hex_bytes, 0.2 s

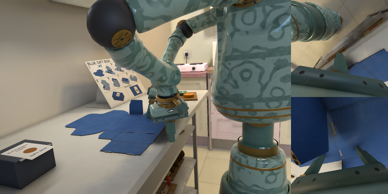R 11 296 1032, -29 95 11, -36 0 -93, 99. L 61 293 702, 4 99 14, -98 7 -17, 0. Base. Camera 1173, -2 21 98, 100 8 0

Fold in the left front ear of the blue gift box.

8008008008008008001867828CF7EE80D80588DFFA800800800
